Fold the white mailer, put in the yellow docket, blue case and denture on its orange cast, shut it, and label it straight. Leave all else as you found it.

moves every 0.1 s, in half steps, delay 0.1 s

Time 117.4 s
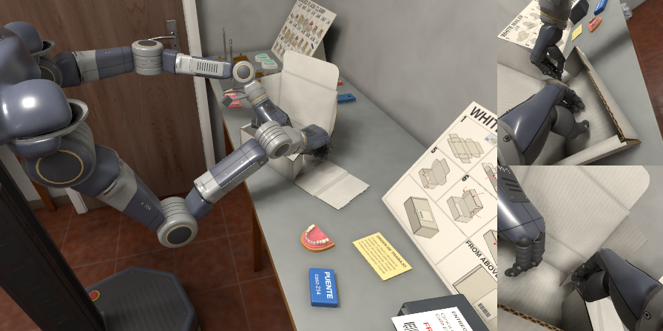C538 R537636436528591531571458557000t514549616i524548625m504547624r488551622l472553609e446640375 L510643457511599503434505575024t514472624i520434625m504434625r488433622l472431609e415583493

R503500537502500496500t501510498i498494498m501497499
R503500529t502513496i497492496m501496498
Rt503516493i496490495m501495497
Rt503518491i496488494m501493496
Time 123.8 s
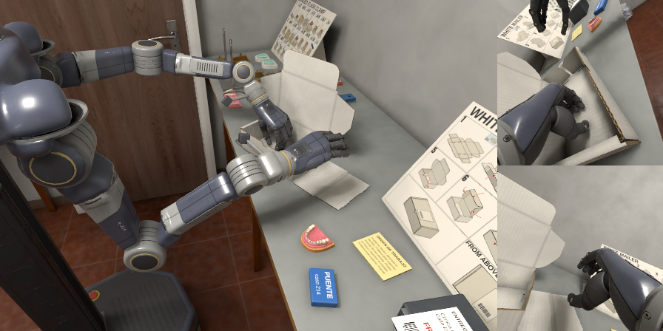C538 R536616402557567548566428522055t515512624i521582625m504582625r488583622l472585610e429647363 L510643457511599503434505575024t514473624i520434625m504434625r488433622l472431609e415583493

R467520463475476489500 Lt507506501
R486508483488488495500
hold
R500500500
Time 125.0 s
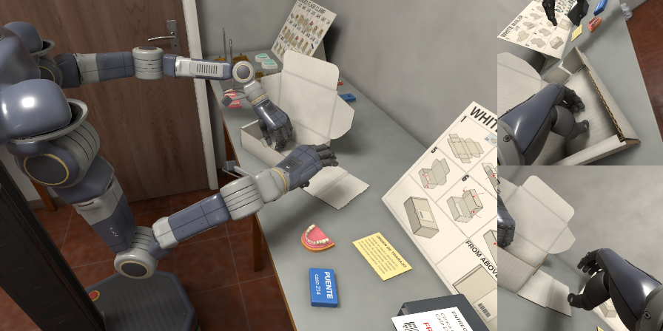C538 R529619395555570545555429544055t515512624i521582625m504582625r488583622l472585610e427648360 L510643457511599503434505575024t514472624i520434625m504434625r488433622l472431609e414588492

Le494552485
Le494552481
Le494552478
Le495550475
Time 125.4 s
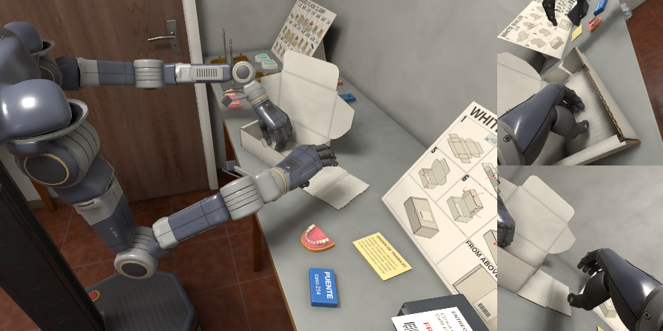C538 R529619395555570545555429544055t515512624i521582625m504582625r488583622l472585610e427648360 L510643457511599503434505575024t514472624i520434625m504434625r488433622l472431609e414597490

Le496546472
Le496544470
Le498542469
Le499538466
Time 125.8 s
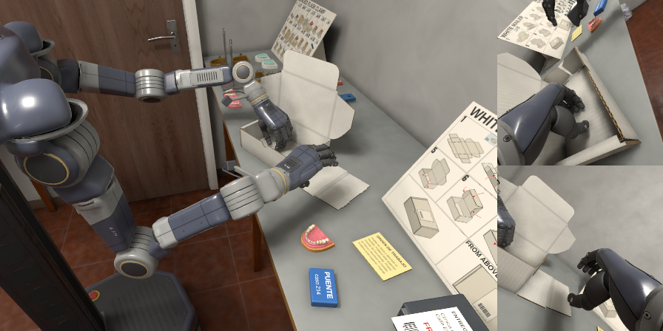C538 R529619395555570545555429544055t515512624i521582625m504582625r488583622l472585610e427648360 L510643457511599503434505575024t514473624i520434625m504434625r488433622l472431609e414606483

R498498501 Le498536464
Le500532463
hold
hold
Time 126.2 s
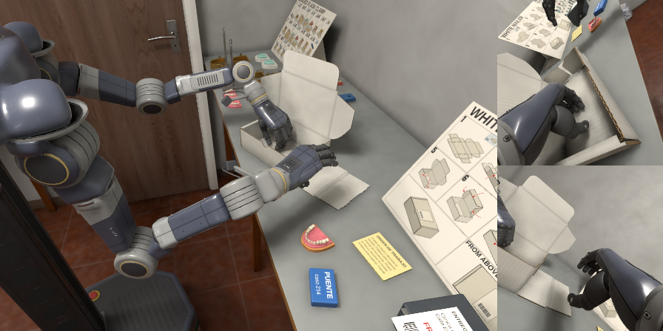C538 R529619395555571545555429544055t515512624i521582625m504582625r488583622l472585610e427648360 L510643457511599503434505575024t514473624i520434625m504434625r488433622l472431609e415610477

hold
L494484501497496502500t508504501
L497442502497490502500
L502404503499486498500t501500500
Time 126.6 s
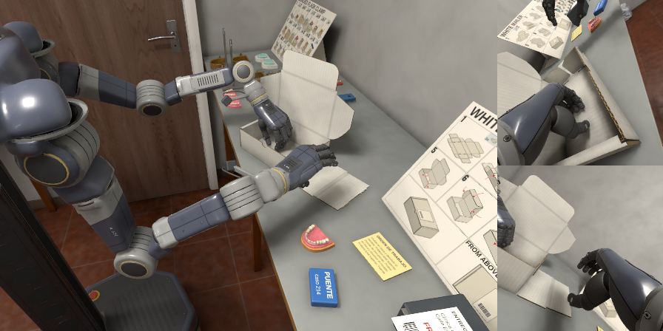C538 R529620395555571545555429544055t515512624i521582625m504582625r488583622l472585610e427648360 L510642457509600502433505574026t519475625i520434625m504434625r488433622l472431609e415610477

L497400502499482498500t495498499r500499500l500499500
L488420495497468499500t494497499
L484444488497454499500i501499500m500499500
L479466484496448498500
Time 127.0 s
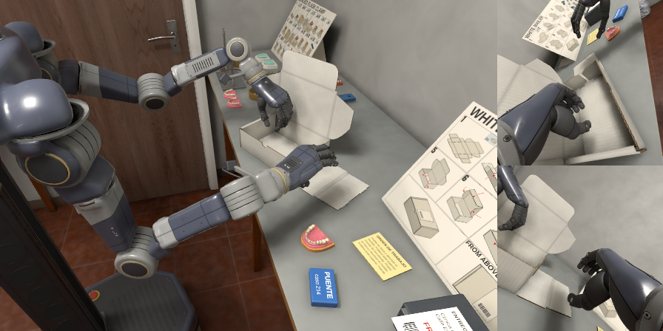C538 R529619395555571545555429544055t515512624i521582625m504582625r488583622l472585610e427648360 L509622457510599503419506559025t516474625i520434625m504434625r488433622l472431609e416607479

L477478481496444498500t499500500r500499500l500499500
L475484480495444499500m500499500
L475484480495444499500t500501500i500499500l500499500
L476484482495442499500
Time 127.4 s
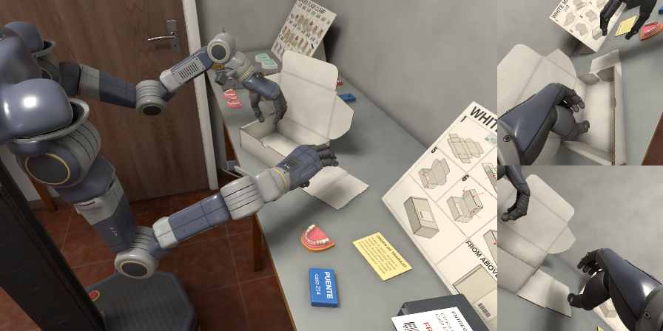C538 R529619395555571545555429544055t515512624i521582625m504582625r488583622l472585610e427648360 L505617453510599504404509526026t515474624i521433625m504433625r488432622l472430609e414612478

L477484481496442498500t500501500i500499500m500499500r500499500l500499500
L476484479496444498500t500501500
L475484480496444500500t500501500i500499500m500499500l500499500
L476484482496444500500
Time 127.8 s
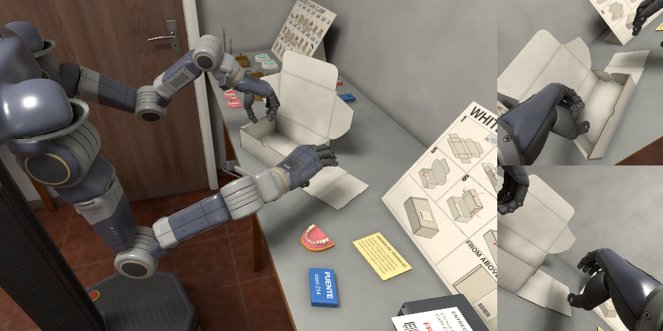C538 R529619395555571545555429544055t515512624i521582625m504582625r488583622l472585610e427648360 L500614449510599505402511482028t515475624i521432625m504431625r488431622l472429609e415613473

L478484482496446498500
L485490490499466498500
hold
hold
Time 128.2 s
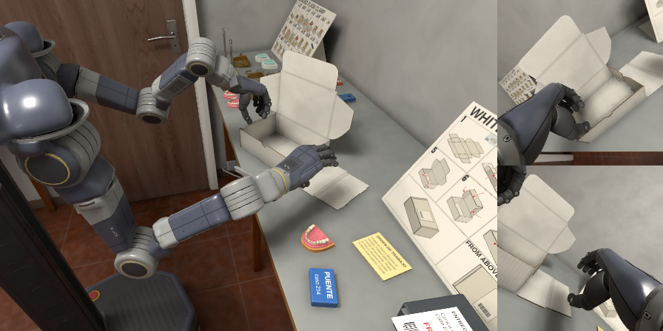C538 R529619395555571545555429544055t515512624i521582625m504582625r488583622l472585610e427648360 L496611446510599506415511448029t515475624i521431625m504431625r488431622l472428609e419611466

hold
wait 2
Lt500501500i500498501m500499500
Lt500509502i500489503m500494502r500504497l500501500
Lt500522501i501476502m501482502r501519485l503514495
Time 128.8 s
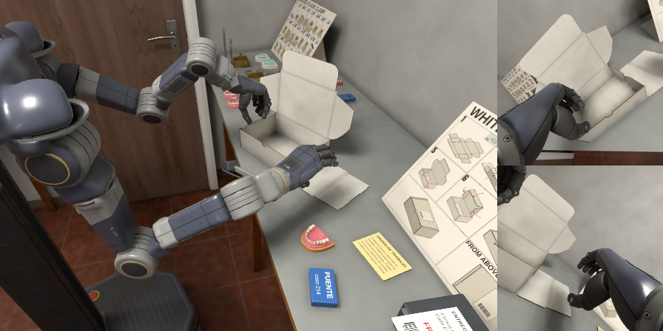C538 R529619395555571545555429544055t515512624i521582625m504582625r488583622l472585610e427648360 L496611446509599506415511449030t515475624i521430625m504431625r488431622l472428609e419611466

Lt500530499i502473499m502471501r502529464l507530479
Lt500527497i502477497m502471499r502521455l506529462
Li501486497m502481498r501508464l504514462
Lr501501485
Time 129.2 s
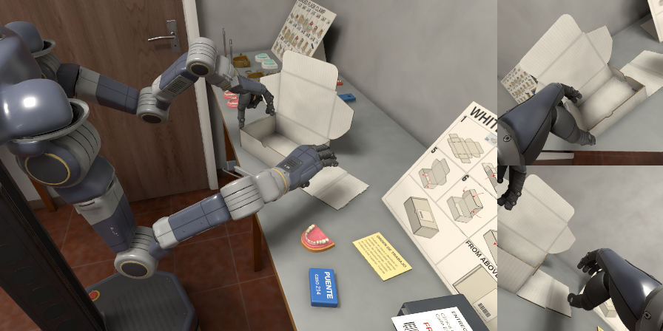C538 R529619395555571545555429544055t515512624i521582625m504582625r488583622l472585610e427648360 L496611446509599506415511449096t515509624i523398625m506398627r490461578l479461578e419611466

Ll500500491
Lr500500498l500500498
R486504496506506499500 L497504499498498501500t500492501i500508501m500508500r500499496l500500496
R464516489516518500500 L497512495498494504500t500489501i500512501m500512500
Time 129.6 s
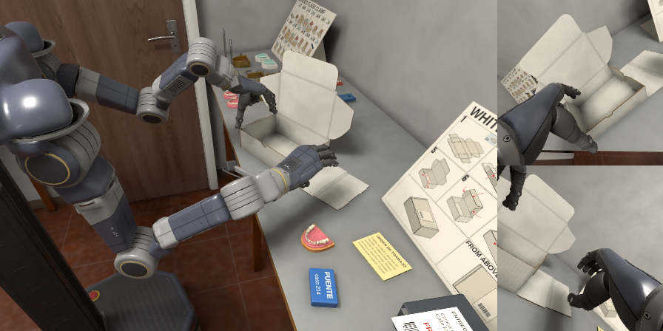C538 R529619395555570545555429544055t515512624i521582625m504582625r488583622l472585610e425648360 L497611446509599506415511448096t515512623i523395624m507394625r490461568l479461563e419611466

R447524484525526499500t500499500m500501500r500501500l500501500 L496518493498490504500t500487501i500511500m500511500
R442526483528528500500 L497518495497490502500t500488500i500506499m500512500
R446528482525526499500i500501500 L499520494498490504500t500488500i500508499m500512500
R454534487525524499500 L500522496498490504500t500488500i500511500m500512500
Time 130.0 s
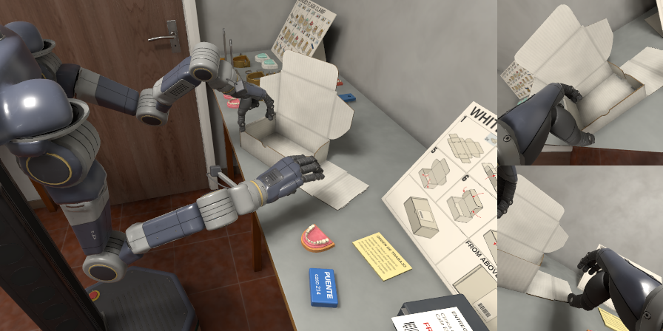C538 R520624391563563546561424522056t515511624i521582625m504583625r488583622l472586610e406649359 L496615445507600504418508443074t515497624i523408626m506408626r490460566l479461560e419612464

R469542495519518501500 L500520496498492501500t500488500i500511500m500512500
R490548503509510499500 L500518496498494501500t500490500i500512500m500512500
R503538505 L499518498499496503500t501498500i500502500m500502500
R504518502 L500516500t502485497i500508499m500508498r500499498l500500498
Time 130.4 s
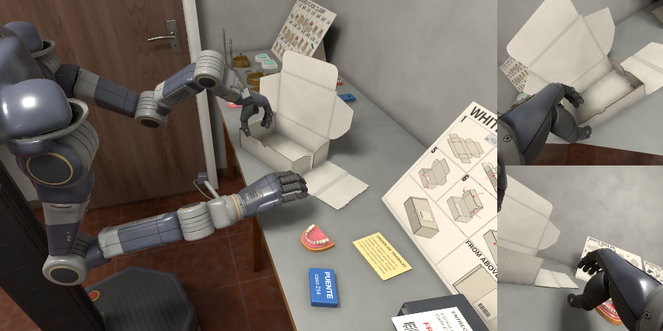C538 R514634390569557545563422503057t515511624i521583625m504583625r488584622l472586610e390646356 L497620443504600503422505438042t515482624i523424626m506425626r490460566l479461560e419613462

L497514499500498500500t500497500i500504500m500502500r500500501l500500499
L497512499t501489498i500508499m500508498r500500499l500500499
R496498500 L497512499t499504501i501500500m500499500r500500501l500500501
L498514501m500498501
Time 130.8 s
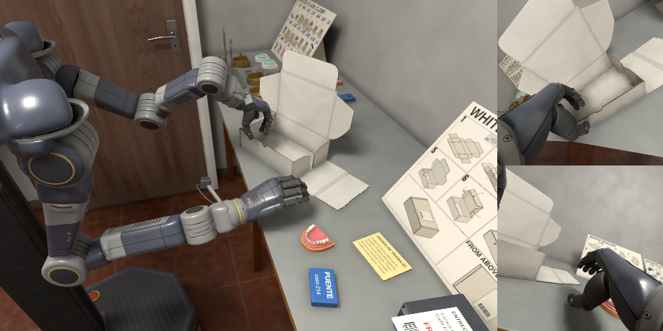C538 R515635390569557545562422503057t515511624i521583625m504583625r488584622l472586610e390646355 L497623443503600503422504437027t516473623i523430625m506431624r490460565l479461559e418614462

L497514502t499506501m500497501
L497512502i500499500
L498512501
L498512501
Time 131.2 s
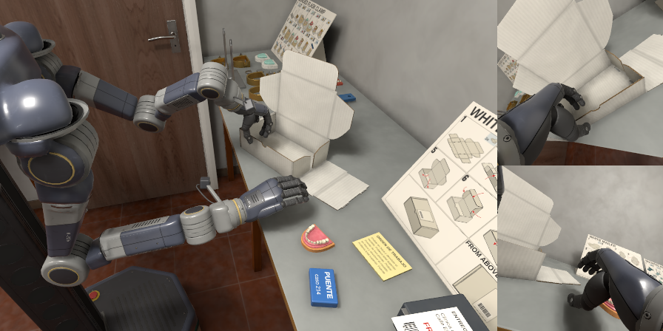C538 R515635390569557545562422504057t515511624i521583625m504583625r488584622l472586610e390646355 L497626443503600503422504437036t515478624i524428625m506428625r490460566l478461560e417616462

L498512501
L498512501
L498514501
L498514501
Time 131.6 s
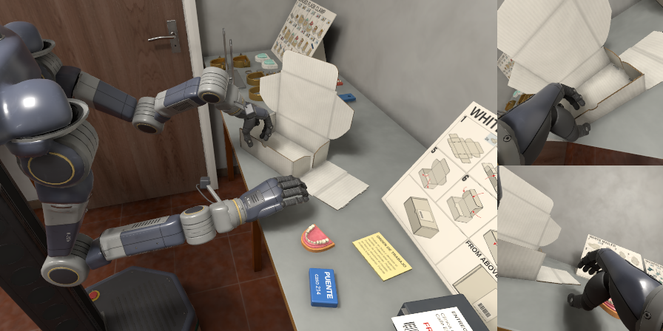C538 R515635390569557545562422504057t515511624i521583625m504583625r488584622l472586610e390646355 L497629443503600503422504437036t515479624i524427625m506428625r490460566l478461560e416617462

L498512501
L497512499
L497512499
L498512501
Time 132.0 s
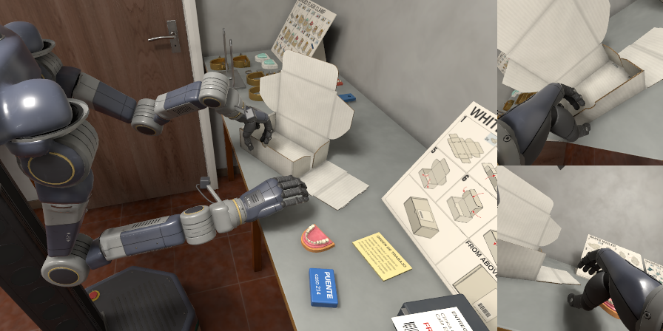C538 R515635390569557545562422504057t515511624i521583625m504583625r488584622l472586610e390646355 L497632443503600503423504437036t515479624i524427625m506428625r490460566l478461560e415618462

L498510501
hold
hold
Lt500496500i500503500m500504500
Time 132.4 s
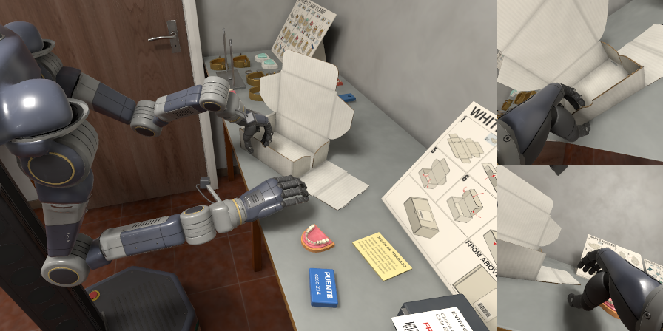C538 R515635390569557545562422504057t515511624i521583625m504583625r488584622l472586610e390646355 L497635443503600503422504437036t515479624i524427625m506428625r490460566l478461560e414619462

Lt500495500i500504500m500505500
Lt500495500i500504500m500505500
Lt500496500i500504500m500505500
Lt500496500i500504500m500505500
